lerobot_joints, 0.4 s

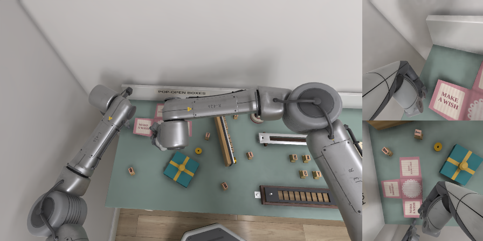R joints 97 24 -92 81 -101 52 48, 664 147 91, 74 53 -40, -33 -24 -91, 0, tips 23 48 87, 18 53 135, 6 47 80, -11 44 71. L joints 62 42 -52 76 65 -94 81, 734 250 18, -38 -33 -87, -66 -56 50, 0, tips 22 -47 87, 19 -49 134, 7 -47 80, -11 -44 72. Torso joints 681. Base. Camera 323 110 784, 45 -10 -89, -24 -97 -1
{"right_j1.pos": 96.7, "right_j2.pos": 23.6, "right_j3.pos": -92.0, "right_j4.pos": 80.6, "right_j5.pos": -100.9, "right_j6.pos": 51.7, "right_j7.pos": 48.4, "right_grip.pos": 0, "right_thumb_x.pos": 22.5, "right_thumb_y.pos": 47.7, "right_thumb_z.pos": 86.6, "right_index_x.pos": 18.4, "right_index_y.pos": 52.7, "right_index_z.pos": 134.8, "right_middle_x.pos": 6.5, "right_middle_y.pos": 46.9, "right_middle_z.pos": 80.4, "right_ring_x.pos": -10.7, "right_ring_y.pos": 43.8, "right_ring_z.pos": 71.2, "left_j1.pos": 62.0, "left_j2.pos": 41.9, "left_j3.pos": -52.3, "left_j4.pos": 76.5, "left_j5.pos": 64.6, "left_j6.pos": -93.6, "left_j7.pos": 81.1, "left_grip.pos": 0, "left_thumb_x.pos": 22.4, "left_thumb_y.pos": -47.2, "left_thumb_z.pos": 86.8, "left_index_x.pos": 19.2, "left_index_y.pos": -49.4, "left_index_z.pos": 133.7, "left_middle_x.pos": 6.7, "left_middle_y.pos": -47.2, "left_middle_z.pos": 80.4, "left_ring_x.pos": -11.1, "left_ring_y.pos": -43.9, "left_ring_z.pos": 71.7, "t1.pos": 680.6, "forward.pos": 0.0, "left.pos": 0.0, "turn_left.pos": 0.0}

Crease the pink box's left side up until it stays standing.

{"right_j1.pos": 97.5, "right_j2.pos": 21.9, "right_j3.pos": -92.5, "right_j4.pos": 80.0, "right_j5.pos": -102.8, "right_j6.pos": 53.6, "right_j7.pos": 55.7, "right_grip.pos": 0, "right_thumb_x.pos": 22.5, "right_thumb_y.pos": 47.8, "right_thumb_z.pos": 87.0, "right_index_x.pos": 15.9, "right_index_y.pos": 66.8, "right_index_z.pos": 137.8, "right_middle_x.pos": 6.5, "right_middle_y.pos": 46.9, "right_middle_z.pos": 80.3, "right_ring_x.pos": -10.7, "right_ring_y.pos": 43.8, "right_ring_z.pos": 71.1, "left_j1.pos": 63.4, "left_j2.pos": 39.2, "left_j3.pos": -53.4, "left_j4.pos": 74.3, "left_j5.pos": 64.2, "left_j6.pos": -92.3, "left_j7.pos": 76.8, "left_grip.pos": 0, "left_thumb_x.pos": 22.5, "left_thumb_y.pos": -47.9, "left_thumb_z.pos": 87.0, "left_index_x.pos": 18.3, "left_index_y.pos": -51.4, "left_index_z.pos": 134.7, "left_middle_x.pos": 6.5, "left_middle_y.pos": -47.0, "left_middle_z.pos": 80.9, "left_ring_x.pos": -10.3, "left_ring_y.pos": -43.8, "left_ring_z.pos": 72.1, "t1.pos": 680.3, "forward.pos": -0.1, "left.pos": 0.0, "turn_left.pos": 0.0}
